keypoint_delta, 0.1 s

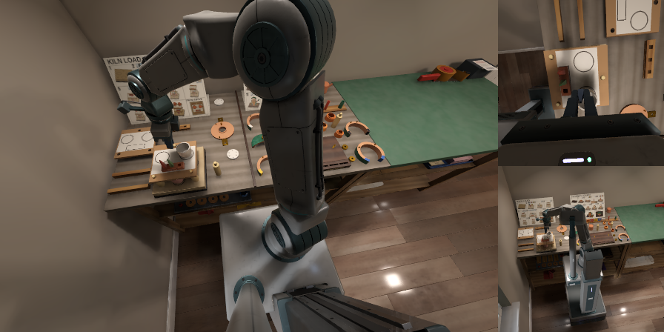R -279 461 372, -17 98 -2, -17 0 99, 10. Base. Camera 1493, 0 86 52, 100 0 0

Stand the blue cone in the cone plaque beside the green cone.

R514522465501500503502500494 B500500500
